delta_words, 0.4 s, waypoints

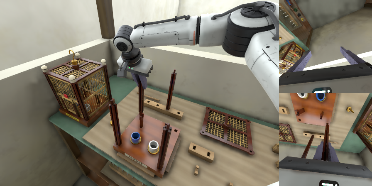R 13 342 514, 22 90 38, -86 0 51, 20. L -461 158 -3, -36 87 35, -70 0 -71, 128. Base. Head -25 37. Camera 588, 0 60 80, 100 0 0

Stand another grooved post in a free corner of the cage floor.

R left 1 down 18 near 1 tipaway 0 close 20 L right 0 B500500500
